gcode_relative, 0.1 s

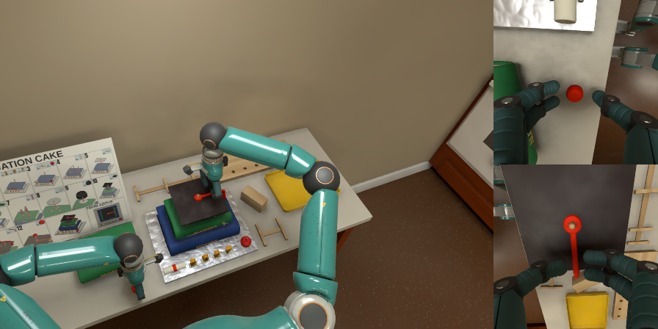R 545 -141 205, 0 -1 -100, 100 5 0, 18, tips 0 -18 129, 12 17 131, -12 17 131. L 388 128 31, 0 1 -100, -100 -6 -1, 42, tips 0 30 145, 12 -28 146, -12 -29 147. Base. Camera -98 89 1133, 58 -30 -76, -35 -93 11

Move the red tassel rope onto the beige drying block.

T1 G91 G1 X-0.8 Y0.5 Z-6.9 A0.0 B0.0 C-0.2 S17.7
T2 G91 G1 X0.1 Y0.1 Z13.4 A0.0 B0.0 C0.0 S41.5
